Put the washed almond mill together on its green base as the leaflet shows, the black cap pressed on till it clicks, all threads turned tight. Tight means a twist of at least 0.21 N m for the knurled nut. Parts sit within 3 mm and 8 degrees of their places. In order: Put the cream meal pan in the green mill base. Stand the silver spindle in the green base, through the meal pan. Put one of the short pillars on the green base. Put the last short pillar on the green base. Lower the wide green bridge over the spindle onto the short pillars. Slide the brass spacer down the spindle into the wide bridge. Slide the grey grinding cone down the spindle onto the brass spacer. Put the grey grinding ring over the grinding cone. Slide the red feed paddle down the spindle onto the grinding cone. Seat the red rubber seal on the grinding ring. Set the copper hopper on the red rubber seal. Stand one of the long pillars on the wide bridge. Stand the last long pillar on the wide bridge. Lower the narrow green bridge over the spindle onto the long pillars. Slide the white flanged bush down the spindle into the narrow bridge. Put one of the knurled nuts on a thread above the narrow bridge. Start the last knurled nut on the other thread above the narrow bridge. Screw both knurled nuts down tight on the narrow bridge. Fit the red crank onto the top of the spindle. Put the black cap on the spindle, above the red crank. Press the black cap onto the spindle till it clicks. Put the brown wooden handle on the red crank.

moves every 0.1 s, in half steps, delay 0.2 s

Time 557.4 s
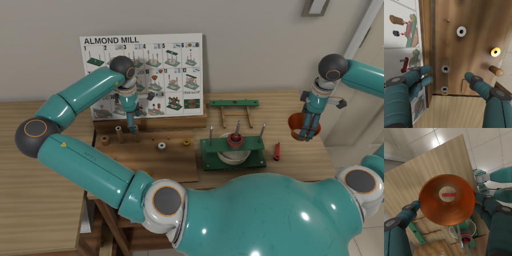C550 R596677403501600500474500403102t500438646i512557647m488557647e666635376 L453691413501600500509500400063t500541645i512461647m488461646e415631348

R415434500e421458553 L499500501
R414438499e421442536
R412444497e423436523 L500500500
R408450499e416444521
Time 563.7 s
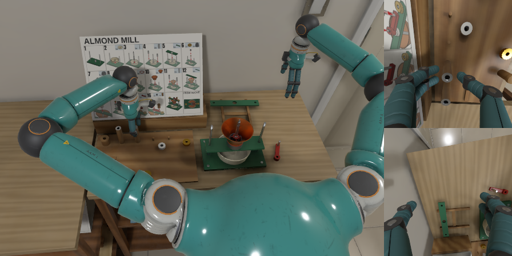C550 R598683460500600499499499400122t500429645i512569647m488569647e639636399 L453701414500600500509500400034t500526645i512475647m488475646e415633350

R525558529e496524507
R511546514e501514499
R503532503
R500514500
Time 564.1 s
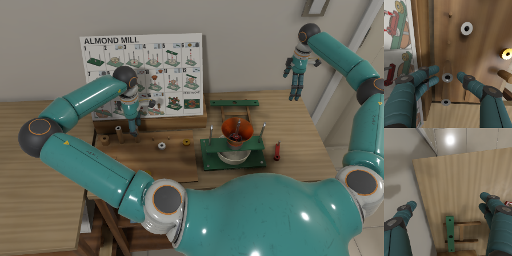C550 R605696468500600499502499400122t500429645i512569647m488569647e637642401 L453702414500600500509500400034t500526645i512475647m488475646e415633350

hold
hold
hold
R500500500
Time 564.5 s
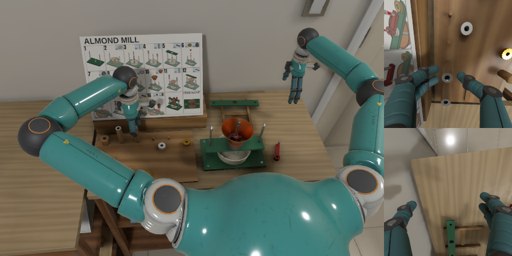C550 R605699468500600499502499400122t500429645i512569647m488569647e637644401 L453701414500600500509500400034t500526645i512475647m488475646e416632350

hold
Lt500495500i500505500m500505500
hold
Lt500495500i500505500
Lt500495500i500505500m500505500
Lt500495500i500505500m500505500
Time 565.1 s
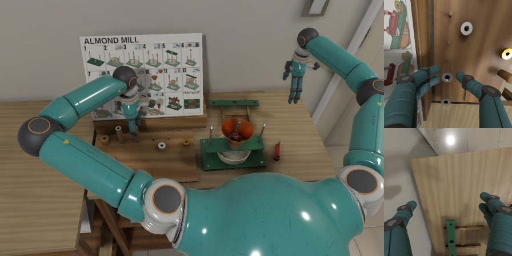C550 R605699468500600500502500400122t500429645i512569647m488569647e637644401 L453701414500600500509500400028t500523645i512478647m488478646e416632350

Lt500495500i500505500
Lt500495500i500505500m500505500
Lt500495500i500505500m500505500
Lt500495500i500505500
